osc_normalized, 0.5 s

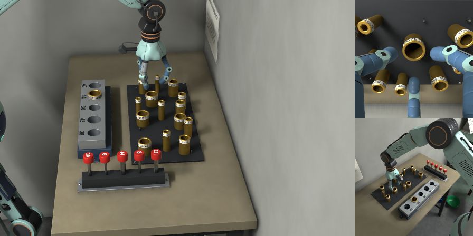R 469 317 92, -1 0 -100, 14 99 0, 51, tips 0 -33 147, 29 17 146, -29 17 146. Base. Camera 1002 -1280 1028, -22 81 -54, 96 27 1

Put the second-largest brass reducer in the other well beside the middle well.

[0.009, 0.005, -0.024, 0.000, 0.000, 0.000, 0.28, 0.000, 0.000, 0.000, 0.000, 0.000, 0.000, 0.000, 0.000, 0.000, 0.000, 0.000, 0.000]
